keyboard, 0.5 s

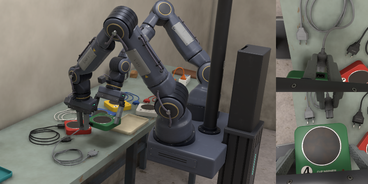R -93 702 1681, -22 91 -35, -84 0 54, 110. L -170 710 1603, 6 99 10, -85 0 53, 18. Camera 813, 2 33 94, 100 -6 0

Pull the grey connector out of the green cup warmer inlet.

R> a1 f2 s2 x10 L> a1 f3 s2 x18
